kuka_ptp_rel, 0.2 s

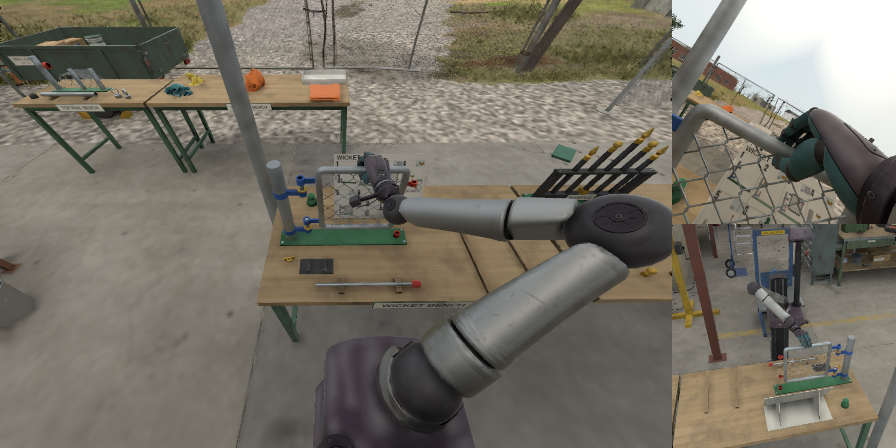R joints 57 49 73 119 -4 -42 -38, 635 68 1157, 74 25 -62, 63 7 77, 17, tips 15 29 124, 20 62 125, 5 61 125, -12 60 122, -27 60 109. Torso joints 731. Base. Head 0 50. Camera 21 153 1612, 64 0 -77, 0 -100 0

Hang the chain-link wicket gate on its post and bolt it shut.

PTP_REL {A1 -0.62, A2 1.10, A3 -0.89, A4 0.17, A5 -0.93, A6 -0.94, A7 -0.14}
GRIP(2.3)
